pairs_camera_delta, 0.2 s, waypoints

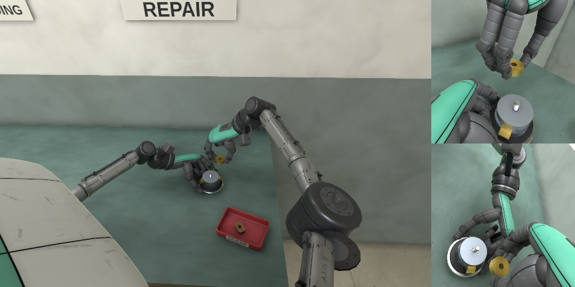R 15 47 850, 2 74 67, -96 -18 23, 23, tips 16 28 124, 23 67 125, 6 66 125, -10 42 57, -22 42 51. L -26 124 880, 58 80 15, -60 54 -60, 46, tips 16 -8 125, 15 -93 126, 6 -45 63, -10 -43 56, -22 -41 51. Base. Camera 687, -2 -75 -66

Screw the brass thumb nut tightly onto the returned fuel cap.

R: position x=-25 y=+19 z=-19 rotation rx=-0.4 ry=-11.7 rz=-10.3 grip=-14 thumb thumb_x=+1 thumb_y=+14 thumb_z=-4 index index_x=-1 index_y=-6 index_z=-1 middle middle_x=+0 middle_y=-6 middle_z=-2 ring ring_x=+1 ring_y=+0 ring_z=+1 little little_x=+1 little_y=-1 little_z=+1 | L: position x=+0 y=+0 z=+1 rotation rx=+0.4 ry=-0.4 rz=+0.4 grip=-14 thumb thumb_x=+1 thumb_y=-25 thumb_z=-3 index index_x=+1 index_y=+25 index_z=+0 middle middle_x=+0 middle_y=+0 middle_z=+1 ring ring_x=+0 ring_y=+0 ring_z=+0 little little_x=+0 little_y=+0 little_z=+0 | base forward=+0 left=+0 turn_left=+0.0
